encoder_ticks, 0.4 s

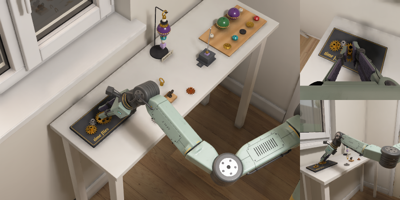R joints -89 80 74 88 122 69 -31, 744 509 68, 54 38 -75, 57 -82 0, 13. Torso joints 600. Camera -230 1037 1541, 49 -37 -79, -59 -80 1
1034,2957,2892,3046,3436,2837,1691,13,600

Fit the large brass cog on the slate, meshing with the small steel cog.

1029,2943,2903,3050,3450,2825,1688,0,600
